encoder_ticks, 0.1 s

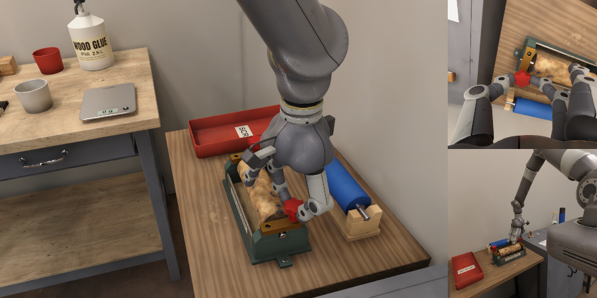R joints 18 46 12 101 -25 40 -110, 609 -87 127, 0 0 -100, -21 98 0, 26, tips 0 -26 176, 30 98 175, 0 24 178, -30 103 174. Torso joints 942. Base. Camera 389 -478 564, 21 79 -58, 95 -30 -7
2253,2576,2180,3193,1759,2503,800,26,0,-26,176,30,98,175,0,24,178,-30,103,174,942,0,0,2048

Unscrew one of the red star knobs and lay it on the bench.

2290,2581,2227,3192,1701,2515,599,12,0,-3,167,30,98,176,0,-9,163,-30,108,170,943,0,0,2048
